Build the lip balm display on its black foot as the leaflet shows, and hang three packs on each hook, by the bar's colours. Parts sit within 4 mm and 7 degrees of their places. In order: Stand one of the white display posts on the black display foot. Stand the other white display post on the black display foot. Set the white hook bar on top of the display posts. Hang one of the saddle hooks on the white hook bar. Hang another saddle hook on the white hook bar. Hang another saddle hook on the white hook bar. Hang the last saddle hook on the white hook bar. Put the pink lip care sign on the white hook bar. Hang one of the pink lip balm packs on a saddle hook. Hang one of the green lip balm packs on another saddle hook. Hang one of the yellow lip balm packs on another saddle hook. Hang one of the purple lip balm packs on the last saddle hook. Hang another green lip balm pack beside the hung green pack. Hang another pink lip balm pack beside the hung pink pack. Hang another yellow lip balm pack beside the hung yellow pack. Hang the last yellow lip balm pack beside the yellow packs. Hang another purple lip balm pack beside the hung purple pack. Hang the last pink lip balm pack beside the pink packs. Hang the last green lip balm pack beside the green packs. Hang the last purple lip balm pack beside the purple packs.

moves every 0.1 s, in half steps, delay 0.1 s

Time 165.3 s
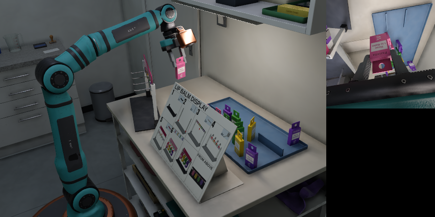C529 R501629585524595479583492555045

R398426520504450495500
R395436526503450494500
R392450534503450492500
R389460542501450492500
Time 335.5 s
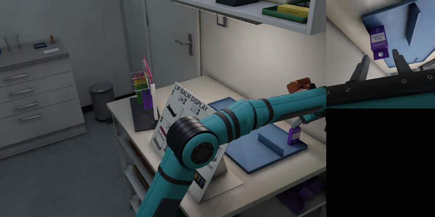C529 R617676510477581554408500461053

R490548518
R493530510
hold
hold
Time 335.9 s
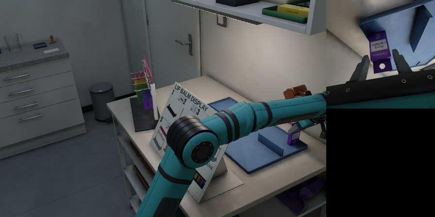C529 R616684513477581554408500461053

hold
R498498499500500500491
hold
hold
hold
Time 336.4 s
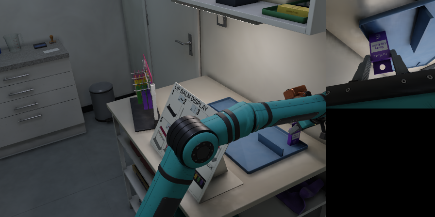C529 R616684513477581554408500461045

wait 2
R496480500
R493462501498502499500
R474440504499508497500
R451428508497516497500
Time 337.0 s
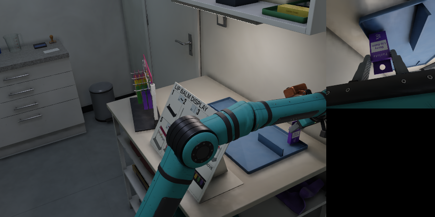C529 R615681513478581554408500462045

R426420511497522497500
R409418515496528494500
R397420516496532494500
R393422516495534494500
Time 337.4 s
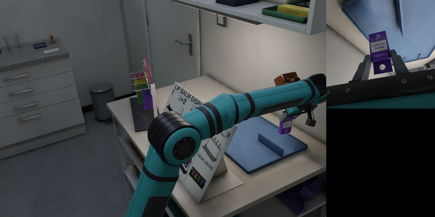C529 R604668515486583554403501474045

R389422518495536495500
R389422517495536493500
R387422517495538493500
R386420515495538494500
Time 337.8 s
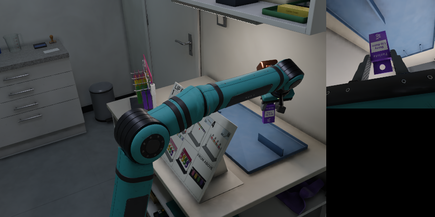C529 R586656518501585553400504494045

R386422515494538494500
R386420515496538494500
R387422514496538494500
R387422514495538493500
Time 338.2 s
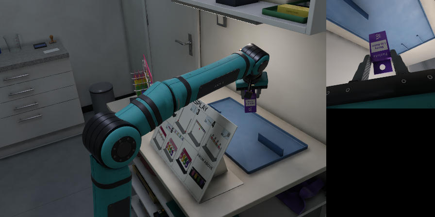C529 R567643521515586549402508517045

R386422512495538493500
R386420513494538493500
R385420513496538495500
R385422514496538495500
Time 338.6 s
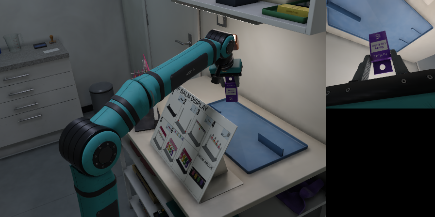C529 R548630523529587541408513538045

R383424513496538495500
R383428513495538496500
R377436516497538495500
R373448519498538497500
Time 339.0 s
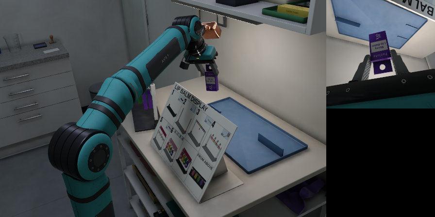C529 R528618526539587531419516557045

R368466524500536500500
R366480526503534503500
R366500529505532506500
R366516532509530506500
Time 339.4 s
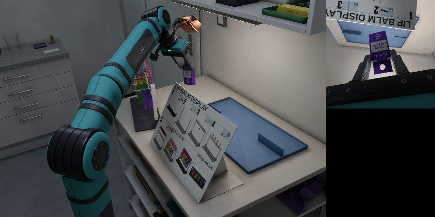C529 R506612530545586522433516573045

R369534534509528508500
R373548537511526509500
R377560539513524509500
R381568540513522509500
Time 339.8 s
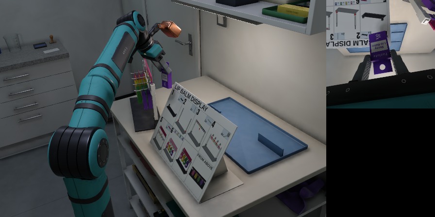C529 R485618536546587519446510583045

R383572540514520511500
R385572542513520510500
R390572547513522509500
R393574551511522505500
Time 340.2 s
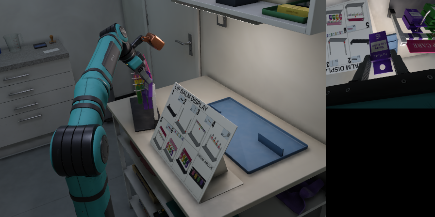C529 R465630544544587521456501590045

R402576560510522502500
R411578567507522499500
R427578579505522493500
R442576588500522487500
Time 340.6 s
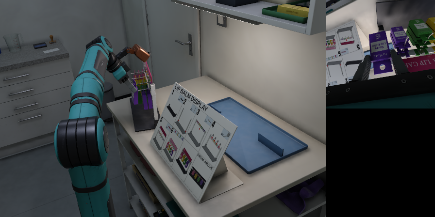C529 R449643554546587519469495595045

R457574591497522484500
R468570587496520484500
R481558568497516487500
R491546543498510491500
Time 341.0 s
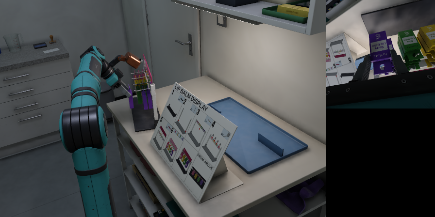C529 R442656570555582512481499598045

R498526520
hold
hold
hold
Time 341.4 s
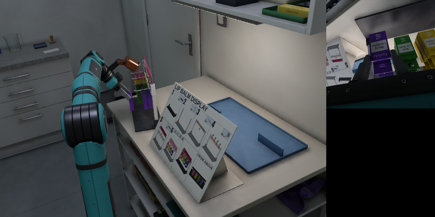C529 R441661574558581509484500599045

hold
hold
R501496496500500498500
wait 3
R511494496
R523492496
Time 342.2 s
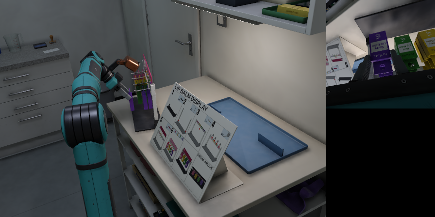C529 R441661574559581509484500599045

R539496498
R546500502
R546506504
R540506503
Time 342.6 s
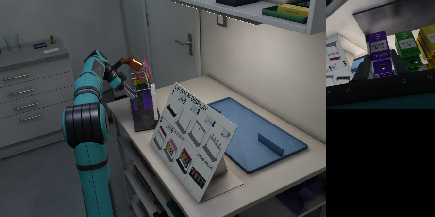C529 R446661574558581509484500599045

R526502500
hold
hold
R500498498
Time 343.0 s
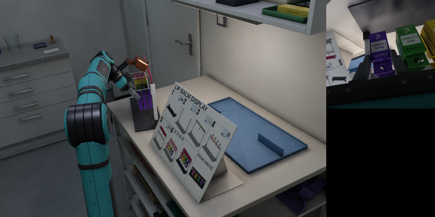C529 R452662575558581509484500599045

hold
hold
R500496498500500500508
hold
hold
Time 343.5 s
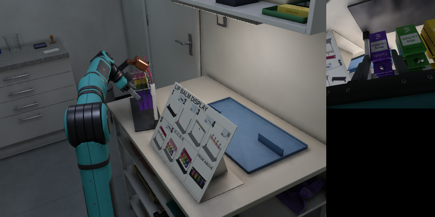C529 R452662575559581509484500599053

hold
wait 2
R477498492
R453496490
R419496489
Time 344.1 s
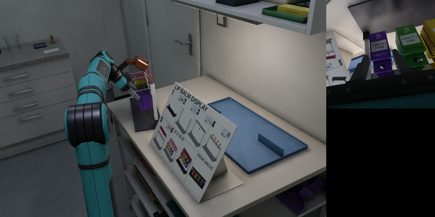C529 R450662575558581509484501599053

R398492493500500500508
R384488503
R378482516500500500512
R379476535
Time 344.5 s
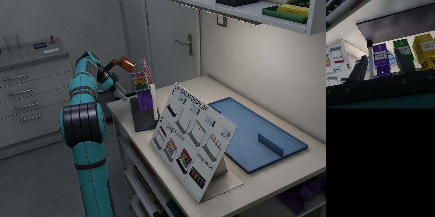C529 R434661574559580509484500599071

R385472548500500502506
R406474551
R430476545
R459484528
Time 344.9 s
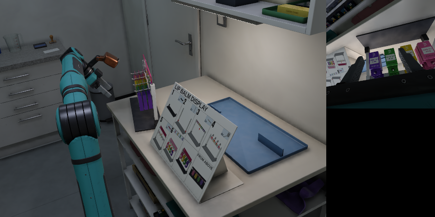C529 R415657582558581509484501599079

hold
hold
hold
hold
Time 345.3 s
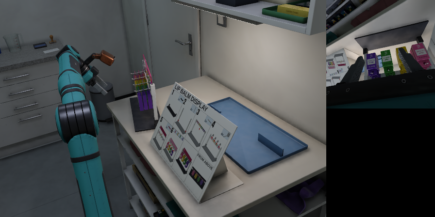C529 R412656585558581509484501599079

hold
hold
hold
hold
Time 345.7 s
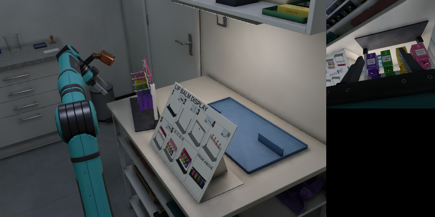C529 R412656585558581509484501599079

hold
hold
hold
hold
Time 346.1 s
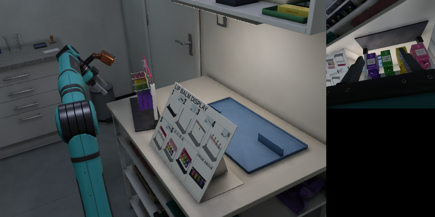C529 R412656585558581509484501599079

done
